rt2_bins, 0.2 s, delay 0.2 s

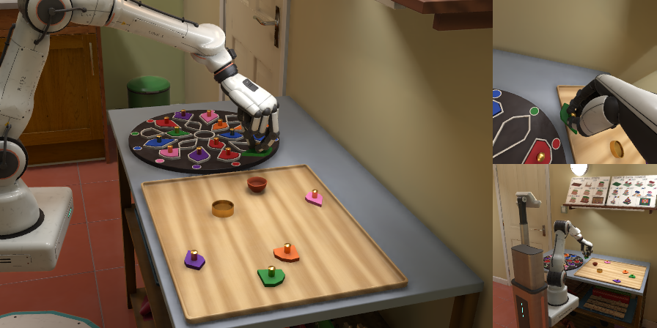R 677 183 87, 1 1 -100, 88 -48 1, 3, tips 20 53 176, 34 78 178, 8 78 177, -14 61 80, -31 59 72. Base. Camera 508 -1400 789, 8 90 -43, 100 -8 2

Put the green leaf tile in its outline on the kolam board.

0 125 152 128 128 127 85 255 128 128 128 128 128 128 128 128 128 128 128 128 128 128 128 128 128 128
